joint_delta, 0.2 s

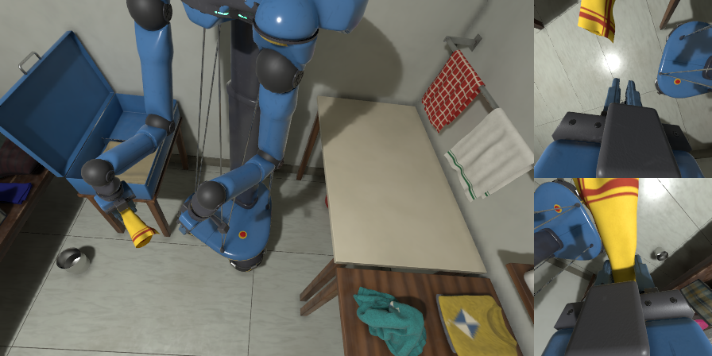R joints -19 11 103 0 -114 -59, 465 -80 377, 0 0 -100, 98 -21 0, 38. L joints -1 -11 130 20 -103 -84, 399 133 409, 24 -34 -91, -97 1 -26, 14. Torso joints 691. Base. Camera 601 481 1215, -53 -25 -81, -55 83 10

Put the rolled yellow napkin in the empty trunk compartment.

R501500501500499499496 L499500500499500501500 B499498486
